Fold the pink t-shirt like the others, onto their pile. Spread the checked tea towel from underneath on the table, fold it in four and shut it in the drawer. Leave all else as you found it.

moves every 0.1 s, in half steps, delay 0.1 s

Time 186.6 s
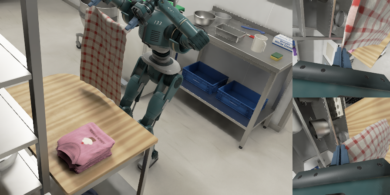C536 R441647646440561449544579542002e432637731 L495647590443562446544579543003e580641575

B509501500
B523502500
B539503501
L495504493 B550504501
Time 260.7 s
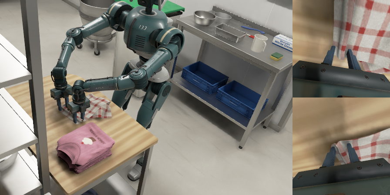C536 R420773580512599488572500569030e419699659 L444772558499600500572500569031e516695559

hold
hold
hold
R500506500500500500494 L502508499499500498493
hold
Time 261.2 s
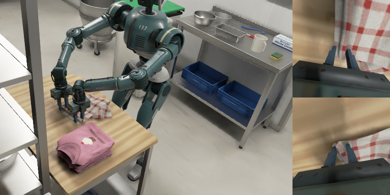C536 R420773580511598487572501569023e419699659 L444772558500600500572500569023e516695559

hold
L502508499502500499500
R499506503501500497494 L502508499502500499494
hold
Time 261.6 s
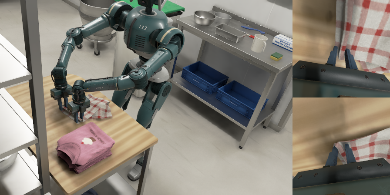C536 R420773580512598487572500569017e419699659 L444772558500600500572500569018e516695559

hold
R501506502
R501506502502500499493 L503508501500500500493
hold
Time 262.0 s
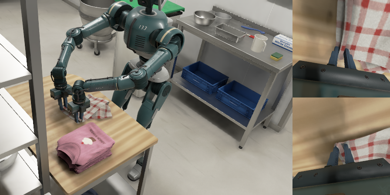C536 R420773580512598487572500569013e419699659 L444772558500600500572500569013e516695559

hold
hold
R501506502500500500495 L503508501499500498494
hold
hold
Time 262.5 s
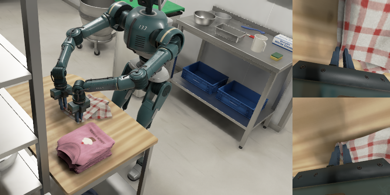C536 R420773580512598487572501569010e419699660 L444772558500600499572501569012e516695559

hold
R499508503502500499495 L503508501502500499494
hold
R499506503
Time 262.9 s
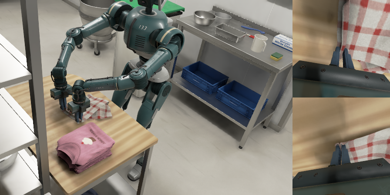C536 R420773580512598487572500570004e419699659 L444772558500600500572501569011e516695559

hold
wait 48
L502508499503500497500
L502508499504500494500
L502508499507502491500
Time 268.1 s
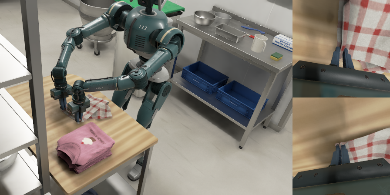C536 R421773580512598487572500570004e419699660 L444772558501600501572498569011e515695560

L502506499510502488500
L502506499512500487500
L502506499510500488500
L503506501509500490500
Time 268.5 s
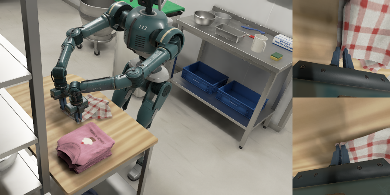C536 R421773580512598487572500570004e419699660 L444772558509599509572488569010e510696564

L503508501508500493500
L503508501
hold
hold
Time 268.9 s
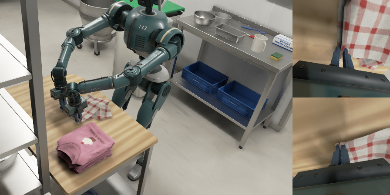C536 R421773580512598487572500570004e419699660 L444772558512599512571484568011e508696566

L503508501501500497510
L505508502501500497508
hold
L505508502500500500504
L508508504
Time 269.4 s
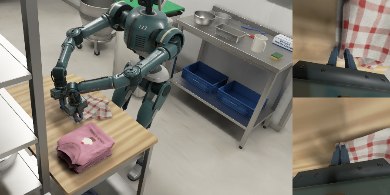C536 R420773580512598487572500570004e419699660 L444771559512599512571483568020e509696565

L508508504501500497506
L505508502501500497500
L505508502
hold
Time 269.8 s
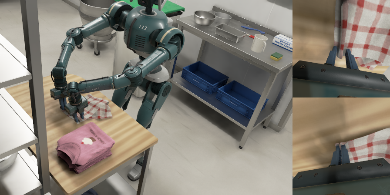C536 R420773580512598487572500570004e419699660 L445771559512599512571483568026e510696564

hold
hold
L504508500500500500500e505498496
L504510500497500503500e505496490
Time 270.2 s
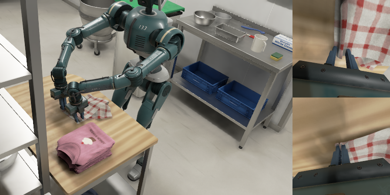C536 R420773580512598487572500570004e419699660 L445771559511599511571484568027e510696564

L504510500495500504500
L504510500493500505500
L504510500494500507500
L504510500494500507500
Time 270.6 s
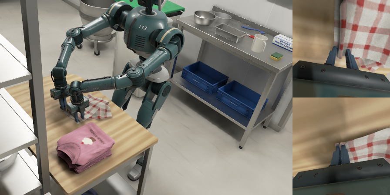C536 R420773580512598487572500570004e419699660 L445772559506600506572491569027e513695561

L504510500492500507497
L503510501492500507509
L504510500495500504500
L504508500497500503500
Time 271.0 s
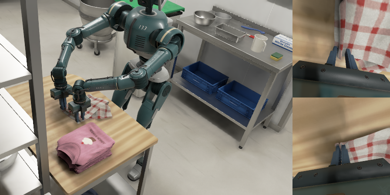C536 R420773580512598487572500570004e419699660 L445772559501600501572499569025e516694558

hold
hold
L503510501
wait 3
L503508501499500498495
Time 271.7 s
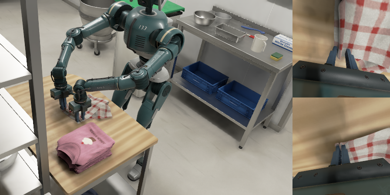C536 R420773580512598487572500570004e419699660 L445772560500600500572500569025e517694558

hold
L502508499
hold
L502508499500500500494
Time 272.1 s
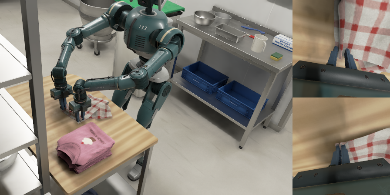C536 R420773580512598487572500570004e419699660 L445772560500600500572500569021e517694558

hold
L502508499
hold
L502508499500500500494
hold
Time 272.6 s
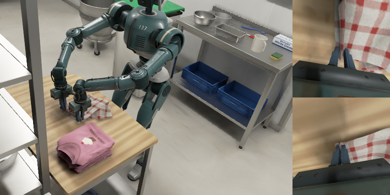C536 R420773580512598487572500570004e419699660 L445772560500600500573501569012e517694558

hold
hold
L504508500501500497497
hold
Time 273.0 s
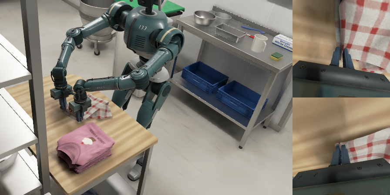C536 R420773580512598487572500570004e419699660 L445772559499600500572501569006e517694558

hold
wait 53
R499498503 L503500501
R501488504 L503490501
R501472504e488478507 L502474499500498500495
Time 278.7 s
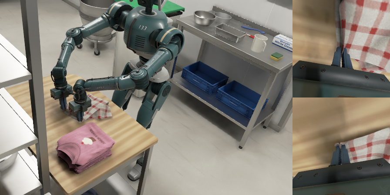C536 R421772580513598487572500569004e418699660 L445772560500600500572500569006e517694558

R504460505 L502462499
R506456504 L502458499500500500500
R506458504 L502460499
R506458504 L500460500
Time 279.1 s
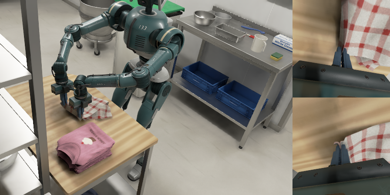C536 R422764581512598487572500569004e415694662 L445763560500600500572500569004e519690556

R507458506 L500460500
R508458505501500502500 L503460501
R508458505499500503500 L503460501499500503500
R509458507 L505462502497500503500e513476489
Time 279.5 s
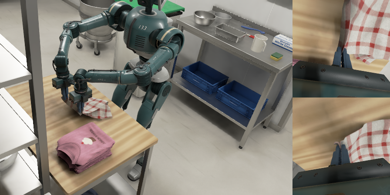C536 R423755582511599487572501569004e413689664 L446755560499600500572501569004e520686554

R509458507497500503500 L506460504497500503500e513474489
R511458507495500504500 L507462506497500503500e509474490
R511458507495500504500 L508462505495500504500
R509460507495500504500 L510462505495500504500
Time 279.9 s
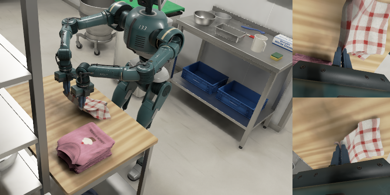C536 R425746584509598484572505569004e410685667 L447746561496600497572505569004e523680552

R511460507496500506500e491472510 L510462505495500504500
R511460507496500506500 L511462507494500507500
R511460507494500507500 L512462508494500507500
R512460508494500507500 L512462508494500507500
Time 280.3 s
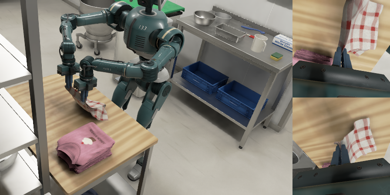C536 R427737585504598480572511569004e408680670 L450738562492599492572511569004e527676549

R512460508494500507500 L511462507494500507500
R511468507494500507500 L511470507494500507500
R508478505 L508478505495500504500
R503488503 L505490502
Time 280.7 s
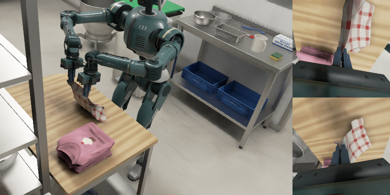C536 R430730587500597476571517568004e407677672 L452732564488599488571517568004e531673548

hold
hold
L500500500
R500500500498500501500
R500498500 L500498500498500501500
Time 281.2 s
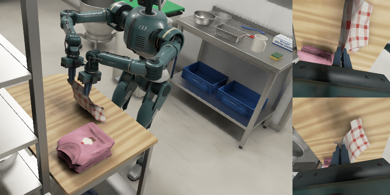C536 R430730587500597476571517568004e407677672 L452731564488599488571517568004e531673548

R500490500497500503500 L499488498497500503500
R502476499496500506500 L501476497496500506500
R505462496492500507500 L503462497493500509500
R505452496491500510500 L505452496489500511500
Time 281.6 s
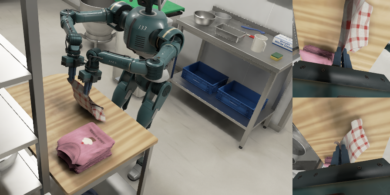C536 R430726587497596473571521568004e407675673 L452728564485598486571521568004e533671547

R505448496490500512500 L505448496489500511500
R505448496490500512500e500468506 L504448494489500511500e518472496
R505448496489500511500e500468504 L504448494489500511500e518468497
R503448497489500511500e501468504 L505448496489500511500
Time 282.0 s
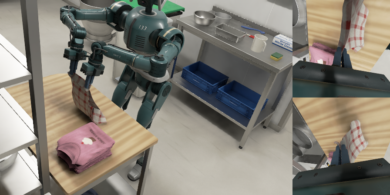C536 R431716586489593466568532566004e406669673 L453717562477595478568532566004e536665547

R503446497489500511500e503470501 L503448497489500511500
R505448496489500511500e503474501 L502448495489500511500
R505446496489500511500 L502448495490500512500
R503448497490500512500 L505448496490500512500
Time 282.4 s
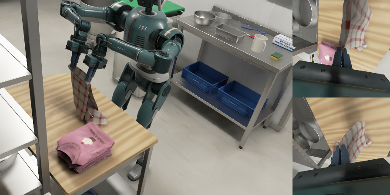C536 R432705585482589459566542563004e407663674 L454706562470591471566542563004e539660546

R503446497490500512500 L505448496489500511500
R505448496490500512500 L503448497489500511500
R503446497489500511500 L500448496489500511500
R502446495489500511500 L502446493488500513500
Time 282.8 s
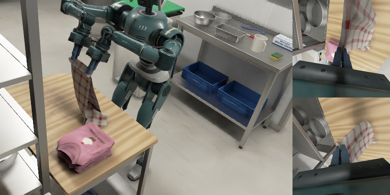C536 R432692584474583451561553558004e408658674 L455693561462585463561553559004e542656547

R500446494490500512500 L499446492488500513500
R496448491490500512500 L496446491489500511500
R494448489489500511500 L493448488489500511500
R491448486489500511500 L491448486490500512500e508476505
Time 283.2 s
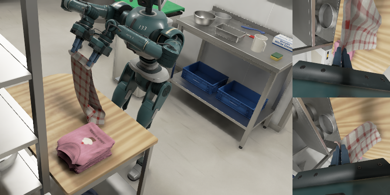C536 R432681582468577445556563554004e409653674 L454682559455578456556563554004e544652547

R490448485490500512500 L490450485490500512500
R489448483490500512500 L489448483489500511500
R487450483489500511500 L487452482489500511500
R485450482489500511500 L484450480489500511500
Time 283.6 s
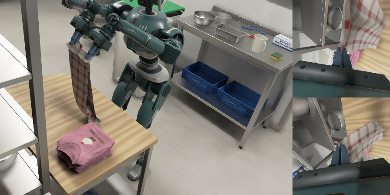C536 R430671579462570440551570549004e411649673 L452672556449571452552570549004e545648548

R484452480489500511500e510478498 L484452480490500512500
R483452478489500511500 L483452478490500512500
R483452478489500511500 L483452478489500511500
R482454481491500510500 L481454479489500511500
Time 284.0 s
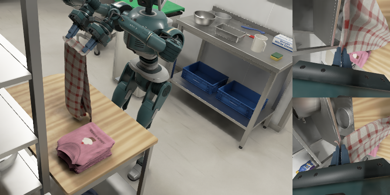C536 R426660574457561434545578543004e412645673 L448661551444562446545578543004e545646549

R485462484493500509500 L485464484493500509500
R491472488494500507500 L489474487494500507500
R496486495 L495486493
hold
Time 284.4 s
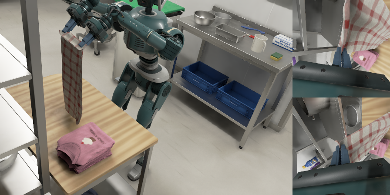C536 R424654571454557432541582540004e414643672 L446655548441557443542582540004e544645550

hold
L500500500
hold
hold
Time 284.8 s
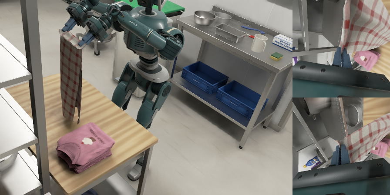C536 R424654571454557432541582540004e413643672 L446655548441557443541582540004e544645550

hold
hold
hold
hold
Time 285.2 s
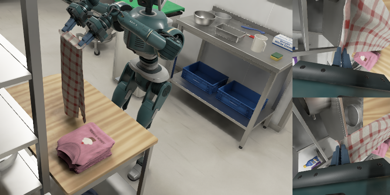C536 R424654571454557432541582540004e413643672 L446655548441557443542582540004e544645550

hold
hold
hold
hold
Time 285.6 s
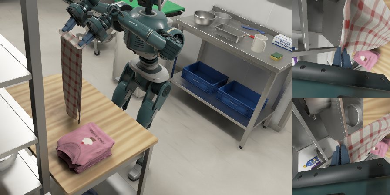C536 R424654571454557432541582540004e413643672 L446655548441557443542582540004e544645550

hold
hold
hold
hold
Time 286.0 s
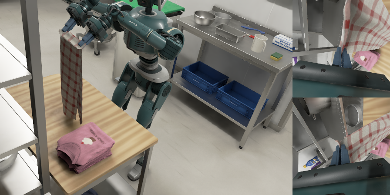C536 R424654571454557432541582540004e413643672 L446655548441557443542582540004e544645550

hold
hold
hold
hold
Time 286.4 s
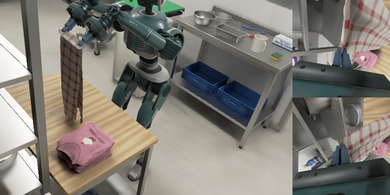C536 R424654571454557432541582540004e413643672 L446655548441557443542582540004e544645550

hold
hold
hold
hold
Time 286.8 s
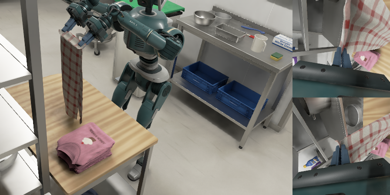C536 R424654571454557432541582540004e413643672 L446655548441557443542582540004e544645550

hold
hold
hold
hold
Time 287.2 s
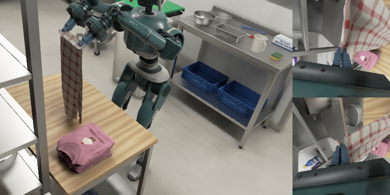C536 R424654571454557432541582540004e413643672 L446655548441557443542582540004e544645550

hold
hold
hold
hold
hold
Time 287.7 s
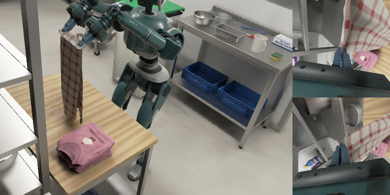C536 R424654571454557432541582540004e413643672 L446655548441557443542582540004e544645550

hold
hold
hold
hold
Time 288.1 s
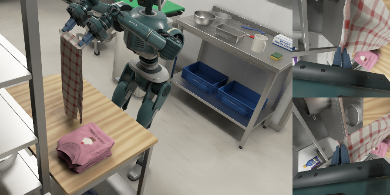C536 R424654571454557432541582540004e413643672 L446655548441557443542582540004e544645550

hold
R494502496 L496502495
R490504491 L490504491
R484506487 L484506487
R481506484 L482506481
R480508480499500503500 L480508480499500503500
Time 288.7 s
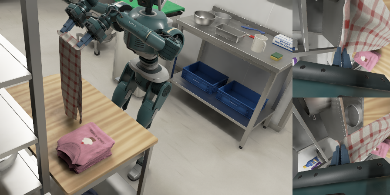C536 R421655569454557432542582540004e413645671 L444656546441558443542582540004e543646550

R480508480 L480508480e492500501
R480508480 L480508480
R480508482 L480506482498500501500
R480508482498500501500 L480510482
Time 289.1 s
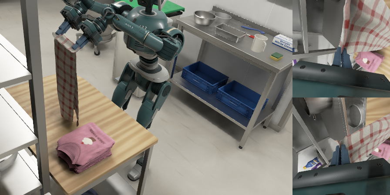C536 R417656565453556431541582540004e414646669 L439657542440557443541582539004e541647550

R480506482 L480508482
R484506485 L484506485
R488504490 L489504489
R493502494 L493502494499500503500
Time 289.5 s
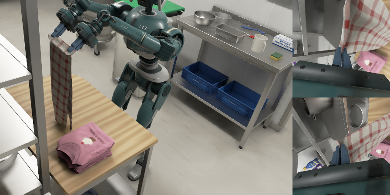C536 R413658561453555431541583539004e414648667 L435659538440557443541583539004e538648550

hold
hold
hold
hold
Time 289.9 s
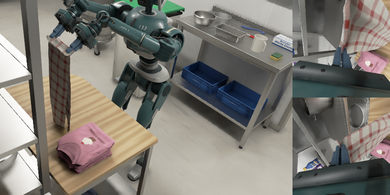C536 R413658561453555431540583539004e414648667 L435659538440556443540583539004e538648550

hold
R503508503 L503508503501500497500
R507518508501500497500 L508518505
R511530513505500496500 L513530512503500497500
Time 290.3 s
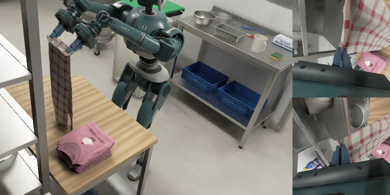C536 R413659561453555431540583539004e413649668 L435660538440557443541582539004e539649549

R516536515505500496500e495504508 L517536517504500494500
R522536519506500493500 L523536521506498493500
R526530524506500493500 L528532524506500493500
R530524529506500493500 L530524527506500493500
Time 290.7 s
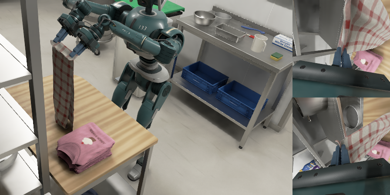C536 R418667566456560433544579543004e412650670 L440668543443561445544579542004e541651548

R533520530506500493500 L533520530506500493500
R531518531506500493500 L534516532506500493500e516494498
R531516531505500496500 L533516530504500494500
R533518530505500496500 L533516530504500494500
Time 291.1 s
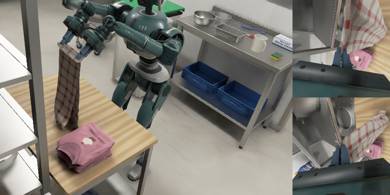C536 R424670572458564436547576545004e411650672 L446671549445565448547576545004e545651548

R533520530506500493500 L533520530506500493500
R530522529508500493500 L530522529506500493500
R530524527506500493500 L530524527506500493500
R530526527506500493500 L530526527506500493500
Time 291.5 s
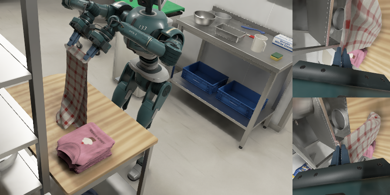C536 R430674578461569439550572549004e410651673 L453676555448569450550572548004e547651547

R530526527506500493500 L530528527508500493500
R530528527506500493500 L530528527508500493500
R529530525508500493500e499500503 L530528527506500493500
R527532526508500493500 L527530526506500493500
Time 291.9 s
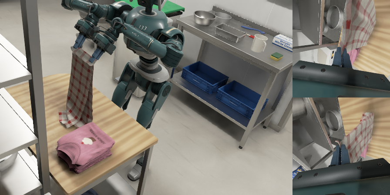C536 R437680584464573441553567551004e409652674 L459681561451574454553567551004e549653546

R527530526506500493500 L527532526507500491500
R527532526506500493500 L527532526507500491500e504498500
R526532524508500493500 L527532526505500492500e506502498
R526534524508500493500 L526532524508500493500e504506499
